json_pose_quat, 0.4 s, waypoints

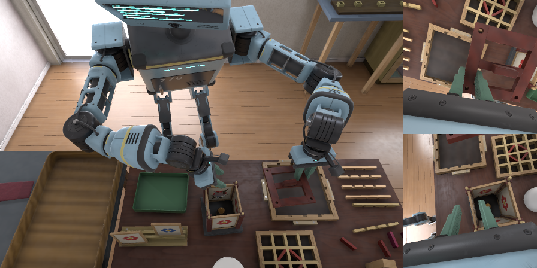R 574 43 206, 7 53 -84, 99 -11 1, 36. L 621 294 220, 14 -2 -99, -9 -100 1, 21. Base. Camera 901 -80 924, -58 11 -81, 20 98 -1
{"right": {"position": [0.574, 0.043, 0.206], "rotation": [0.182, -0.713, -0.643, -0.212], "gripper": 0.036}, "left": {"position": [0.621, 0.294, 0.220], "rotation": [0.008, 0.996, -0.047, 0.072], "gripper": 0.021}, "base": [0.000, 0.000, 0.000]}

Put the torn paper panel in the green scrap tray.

{"right": {"position": [0.577, 0.047, 0.154], "rotation": [0.183, -0.711, -0.645, -0.212], "gripper": 0.029}, "left": {"rotation": [0.009, 0.996, -0.047, 0.072], "gripper": 0.000}}
